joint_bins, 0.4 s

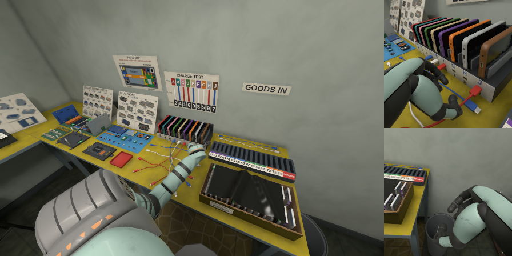R joints -6 51 12 129 91 -77 59, 377 -289 1014, 2 57 -82, 100 -4 0, 14, tips 14 21 91, 14 58 91, 6 37 62. L joints 11 16 6 97 0 -87 129, 494 441 870, 60 4 -80, 3 -100 -3, 13, tips 14 -21 90, 14 -58 91, 5 -36 62. Torso joints 318. Base. Head 44 35. Camera 84 60 1462, 56 57 -60, 69 -72 -4

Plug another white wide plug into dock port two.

128 128 128 128 128 128 128 43 128 128 128 128 128 128 128 128 128 99 161 125 150 175 168 79 42 128 128 128 128 128 128 128 128 128 128 128 128 128 128 128
